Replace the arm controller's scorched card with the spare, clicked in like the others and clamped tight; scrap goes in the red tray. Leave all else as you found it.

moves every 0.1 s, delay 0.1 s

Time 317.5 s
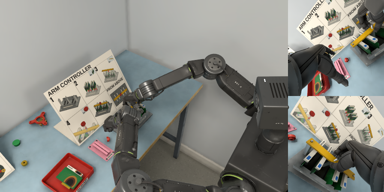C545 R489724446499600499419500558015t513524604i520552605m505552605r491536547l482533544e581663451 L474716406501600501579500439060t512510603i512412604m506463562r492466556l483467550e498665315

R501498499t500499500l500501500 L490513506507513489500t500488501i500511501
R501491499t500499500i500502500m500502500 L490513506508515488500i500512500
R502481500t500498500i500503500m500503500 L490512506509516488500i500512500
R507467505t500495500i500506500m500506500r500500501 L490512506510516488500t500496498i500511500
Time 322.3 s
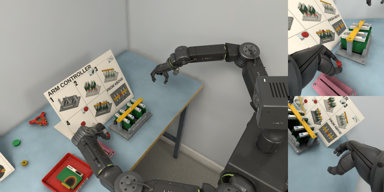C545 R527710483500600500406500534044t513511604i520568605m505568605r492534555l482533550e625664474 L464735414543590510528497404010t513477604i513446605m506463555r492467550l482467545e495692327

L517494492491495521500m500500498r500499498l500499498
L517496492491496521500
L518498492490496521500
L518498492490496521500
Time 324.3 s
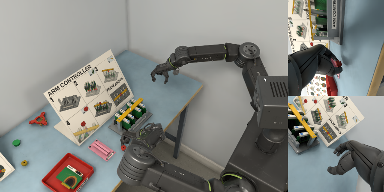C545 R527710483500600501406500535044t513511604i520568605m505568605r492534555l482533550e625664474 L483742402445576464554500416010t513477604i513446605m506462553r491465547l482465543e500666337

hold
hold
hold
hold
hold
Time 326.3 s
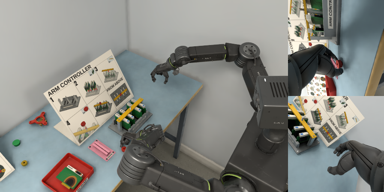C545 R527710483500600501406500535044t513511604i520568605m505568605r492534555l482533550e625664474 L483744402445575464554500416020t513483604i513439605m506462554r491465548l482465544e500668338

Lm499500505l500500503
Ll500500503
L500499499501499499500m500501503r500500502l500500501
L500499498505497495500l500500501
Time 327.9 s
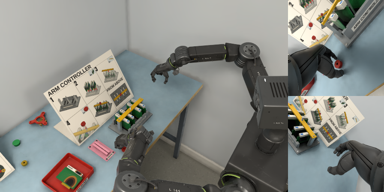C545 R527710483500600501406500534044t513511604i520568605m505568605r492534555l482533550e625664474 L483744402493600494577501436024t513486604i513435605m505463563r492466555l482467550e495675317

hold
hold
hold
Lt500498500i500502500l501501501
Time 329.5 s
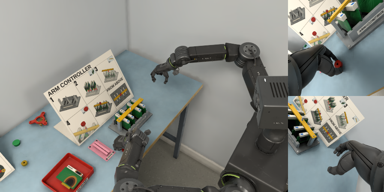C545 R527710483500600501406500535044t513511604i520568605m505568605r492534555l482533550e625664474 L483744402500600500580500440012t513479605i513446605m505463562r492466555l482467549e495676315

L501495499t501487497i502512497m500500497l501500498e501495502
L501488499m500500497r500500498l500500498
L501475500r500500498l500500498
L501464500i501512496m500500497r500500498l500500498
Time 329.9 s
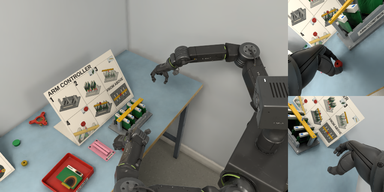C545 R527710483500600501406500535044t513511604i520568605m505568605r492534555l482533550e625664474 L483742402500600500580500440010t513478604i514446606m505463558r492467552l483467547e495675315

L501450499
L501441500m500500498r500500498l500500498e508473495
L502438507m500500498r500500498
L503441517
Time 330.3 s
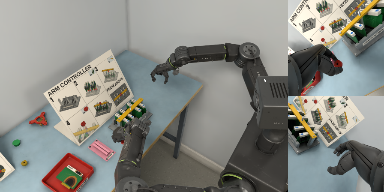C545 R527710483500600501406500535044t513511604i520568605m505568605r492534555l482533550e625664474 L483723402500600501580500440010t513478604i513446605m505463555r492467549l482467545e498666313

L506458534500495500500
L508476549499489500500m500499498r500499499l500499499e509482557
L510491558499483500500e515483573
L511497562500480500500e523483579
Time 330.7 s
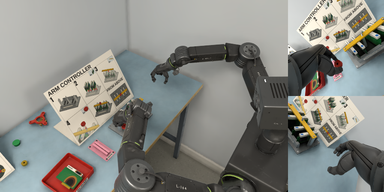C545 R527710483500600501406500535044t513511604i520568605m505568605r492534555l482533550e625664474 L484713414501600500584499446011t513478604i513446605m505463553r492466548l482467544e500661322

L511499562500478501500e532485582
L510499561501478502500e536495580
L510501557501482502500t500488497r500499499l500499499e535507572
L508504549501488501500e529516559
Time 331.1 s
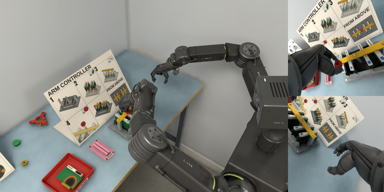C545 R527710483500600501406500535044t513511604i520568605m505568605r492534555l482533550e625664474 L488712435501600499595499468011t513478604i513446605m505462552r492466548l482466543e509656348

L505508534
L502511518
Lr499499500
L500504500
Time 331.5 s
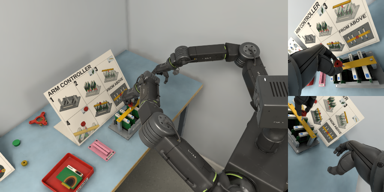C545 R527710483500600500406500535044t513511604i520568605m505568605r492534555l482533550e625663474 L490715446501600499597499475011t513478604i513446605m505462552r492465547l482465543e517660364

L500501499501500501500
hold
hold
hold
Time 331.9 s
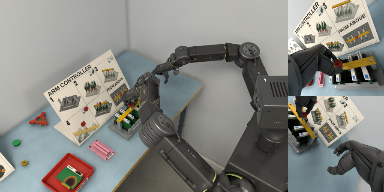C545 R527710483500600500406500535044t513511604i520568605m505568605r492534555l482533550e625664474 L489716447500600500597500475011t513478604i513446605m505462552r491464547l482465543e517661364

hold
hold
hold
L500499497
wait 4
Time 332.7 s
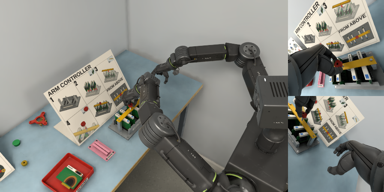C545 R527710483500600500406500535044t513511604i520568605m505568605r492534555l482533550e625664474 L489716446500600500597500475011t513478604i513446605m505462552r491464547l482465543e517661364

L500500498
L500501498
L500502497
L500503497
L500504498
L500504498
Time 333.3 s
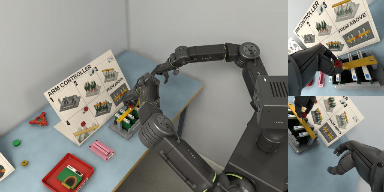C545 R527710483500600500406500535044t513511604i520568605m505568605r492534555l482533550e625664474 L489717446500600500597500475011t513478604i513446605m505462552r491464547l482465543e516661364

L500504499t499488497
L501505499
L501505498
L501505498
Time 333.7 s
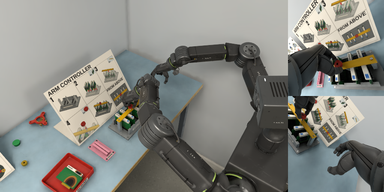C545 R527710483500600500406500535044t513511604i520568605m505568605r492534555l482533550e625664474 L489718446500600500597500475011t512478604i513446605m505462552r491464547l482465543e516662364

L500504498
hold
hold
hold
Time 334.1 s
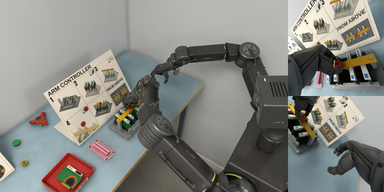C545 R527710483500600500406500535044t513511604i520568605m505568605r492534555l482533550e625664474 L489720446500600500597500475011t512477604i513446605m505462552r491464547l482465543e516663364

L501500498500507500500
L501500498500514500500
L501500498500519500500
L500500498500521500500
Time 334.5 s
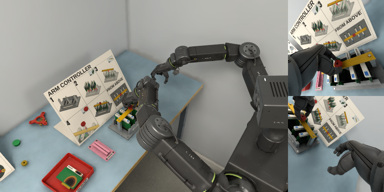C545 R527710483500600500406500534044t513511604i520568605m505568605r492534555l482533550e625663474 L489720446500600500594500467010t512477604i513446605m505462552r491464547l482465543e515663363

L500500499500521500500e490503486
L500500499501521500500
L500500499501521500500
L500500499501521500500
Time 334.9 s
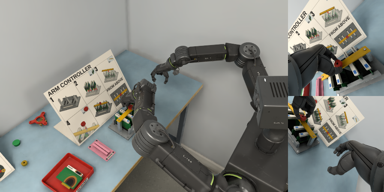C545 R527710483500600500406500535044t513511604i520568605m505568605r492534555l482533550e625664474 L489720446500600500583500445010t513477604i513446605m505462552r491464547l482465543e511663358

L500500498500515500500
hold
hold
hold
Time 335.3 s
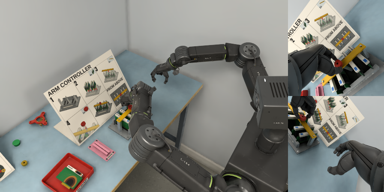C545 R527710483500600500406500535044t513511604i520568605m505568605r492534555l482533550e625664474 L489720446499600500574500432010t513477604i513446605m505462552r491464547l482465543e508664354

hold
L502500499500499499500t500492498i502509498
L503500500t500497499i501503499
L504500501500498499500t500501500i500499500
L505499503500497500500t500502500e505499507
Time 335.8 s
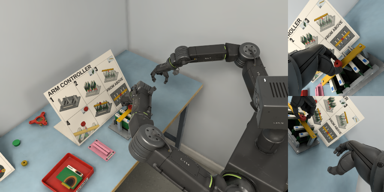C545 R527710483500600501406500534044t513511604i520568605m505568605r492534555l482533550e625664474 L490720446500600500574500433011t512477604i513444605m505462552r491464547l482465543e509664355

L506499505500496500500t501502500i500499500e507498510
L507499507501495500500t501502500i500499500
L508499508501494500500
L506499508500494500500t500501500i500498500m500501503r500501502l500500501
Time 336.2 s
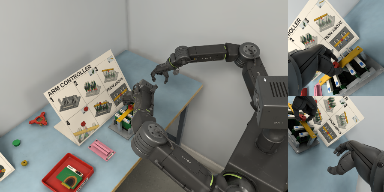C545 R527710483500600501406500535044t513511604i520568605m505568605r492534555l482533550e625664474 L491720448501600500577500436014t513479604i513443605m505462552r491464547l482465543e510664357

L497499507m500500505r500501503l501502504
L487499505m500500506l500501503
L480499499m500500505r500501505l501501505
L478499491m500499503
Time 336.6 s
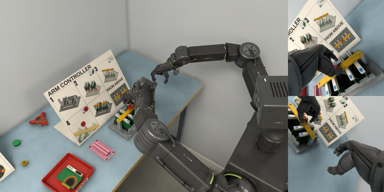C545 R527710483500600500406500535044t513511604i520568605m505568605r492534555l482533550e625664474 L490720451501600499580499440015t513480604i513441605m505463558r491465550l482467546e512665361

L482499483m500500502r500501504l501501503
L487500476t495497500m500500502r500500502
L494500473t490495500l500500501e490492478
L501500472t489492500r500500501e492489478
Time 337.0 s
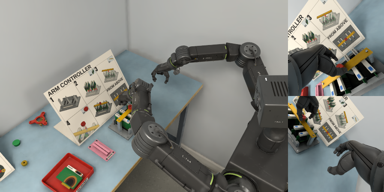C545 R528710484500600500406499535044t513511604i520568605m505568605r492534555l482533550e625664474 L486720447501600500580499440024t523488605i513441605m505463561r491466554l482467549e510666358

L511500479t488488498m500500501
L521500487500500500500t497496499
L526498498t500500499
L525499506t503502500
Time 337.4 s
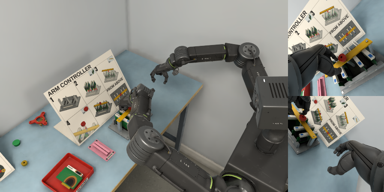C545 R527710483500600500406500534044t513511604i520568605m505568605r492534555l482533550e625664474 L490720441500600500580500440013t510478604i513441605m505463562r491466555l482467550e508661351

L519499514
L514499521
L508499526i502511499
L500500524i503516499
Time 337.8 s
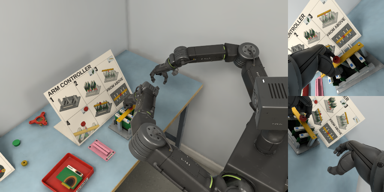C545 R526710483500600501406500534044t513511604i520568605m505568605r492534555l482533550e625664474 L493720445500600500581500441021t513480604i511430606m505463562r491466555l482467550e510661354

L489499517i502514498
L480500509i500502500
L476501499i500498500e500507504
L477500492i499496501
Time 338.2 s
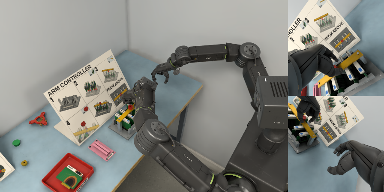C545 R527710483500600501406500535044t513511604i520568605m505568605r492534555l482533550e625664474 L489720451501600500580499440014t513480604i513444605m505463562r491466555l482467550e512666361

L483499484m500501501
L487499477t494497500
L494499472
L501500472t489492500
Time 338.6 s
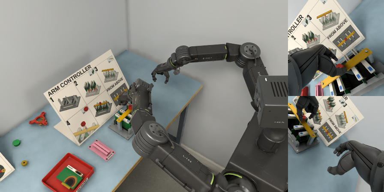C545 R528710484500600500406500535044t513511604i520568605m505568605r492534555l482533550e625664474 L486720446500600500580500440023t519488605i512441606m505464563r491466555l482467550e509664356

L511500479t488488499
L521499488t497496499
L525498498t501500500
L524499506t503502500
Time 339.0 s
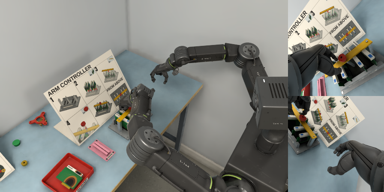C545 R527710483500600500406500534044t513511604i520568605m505568605r492534555l482533550e625664474 L489720441500600500580500440013t510478604i512441606m505464563r491466555l482467550e508662351

L518500513
L514500521e512503523
L508500525i502511499
L501499524i503515499
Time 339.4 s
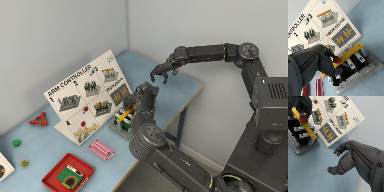C545 R526710483500600501406500534044t513511604i520568605m505568605r492534555l482533550e625664474 L493720445500600500580500441020t512480604i511430606m505464563r491466555l482467550e510662355

L489499517i503514498
L480499509i500503499
L475500500i499498500
L477500492i499496501
